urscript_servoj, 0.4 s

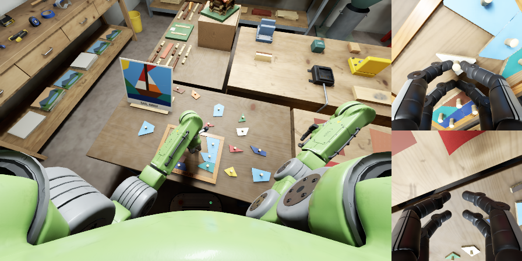R joints 49 -3 60 50 129 135 -64, 382 -539 111, 0 0 -100, -81 58 0, 17, tips 18 -17 146, 18 17 147, -18 17 146, -18 -17 146. L joints -30 -37 84 47 38 -114 99, 387 19 47, 0 0 -100, -86 -51 0, 8, tips 18 11 147, 18 -13 147, -18 -7 146, -18 5 146. Torso joints 813. Base. Head 0 62. Camera 97 -2 781, 47 0 -88, 0 -100 0
servoj([0.8472, -0.0609, 1.0549, 0.8681, 2.2575, 2.3639, -1.1131]) # right
rq_move(220) # right
set_thumb([0.018, -0.017, 0.146]) # right
set_index([0.018, 0.017, 0.147]) # right
set_middle([-0.018, 0.017, 0.146]) # right
set_ring([-0.018, -0.017, 0.146]) # right
servoj([-0.5239, -0.6446, 1.4640, 0.8124, 0.6614, -1.9946, 1.7219]) # left
rq_move(239) # left
set_thumb([0.018, 0.011, 0.147]) # left
set_index([0.018, -0.013, 0.147]) # left
set_middle([-0.018, -0.007, 0.146]) # left
set_ring([-0.018, 0.005, 0.146]) # left
set_torso([0.813])
set_base([0.000, 0.000, 0.0000])
set_head([0.0046, 1.0815])

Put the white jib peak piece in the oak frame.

set_thumb([0.018, -0.016, 0.146]) # right
set_index([0.018, 0.017, 0.146]) # right
set_ring([-0.018, -0.016, 0.146]) # right
servoj([-0.5243, -0.6284, 1.4264, 0.8061, 0.6391, -1.9524, 1.6998]) # left
rq_move(255) # left
set_thumb([0.018, 0.005, 0.144]) # left
set_index([0.018, -0.004, 0.143]) # left
set_middle([-0.018, -0.001, 0.143]) # left
set_ring([-0.018, 0.000, 0.143]) # left
set_base([0.000, 0.000, 0.0001])
set_head([0.0068, 1.0787])
